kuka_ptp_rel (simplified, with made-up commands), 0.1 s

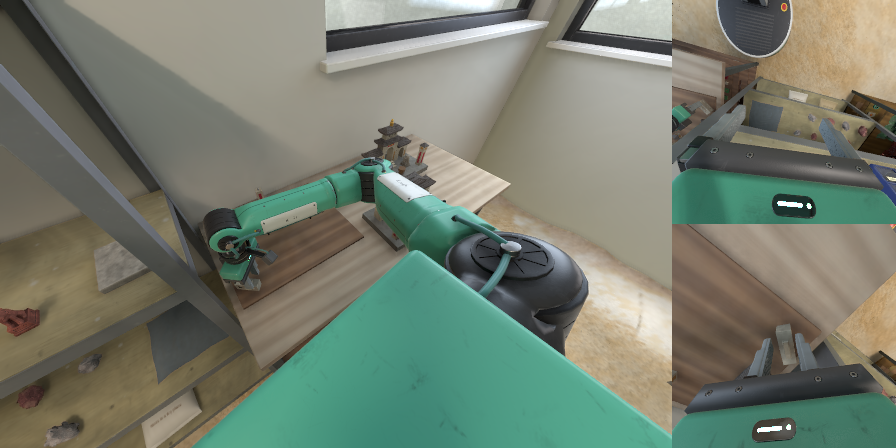R joints 68 31 -84 111 -110 91 -144, 495 -76 911, 0 0 -100, -68 74 0, 34. L joints 128 70 -91 140 125 -102 73, 316 280 1221, 0 0 -100, 0 100 0, 110. Torso joints 688. Base. Head -41 48. Camera 114 -50 1477, 50 -44 -75, -66 -75 0

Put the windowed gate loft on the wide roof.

R: PTP_REL {A1 -0.38, A2 -0.16, A3 -0.40, A4 -0.35, A5 -0.48, A6 -0.42, A7 -0.56}
